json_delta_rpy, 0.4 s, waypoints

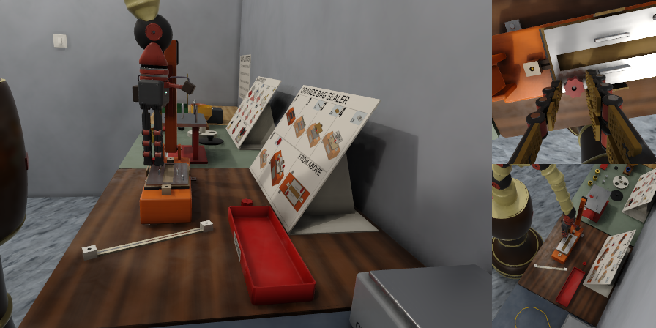R 470 -116 93, -1 0 -100, -49 -87 0, 32. Base. Camera 242 -908 312, 50 82 -28, 86 -51 5

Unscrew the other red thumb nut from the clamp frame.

{"arm": {"position": {"x": 0.8, "y": 0.1, "z": -0.6}, "rotation": {"roll": 0.0, "pitch": 0.1, "yaw": -39.8}}}
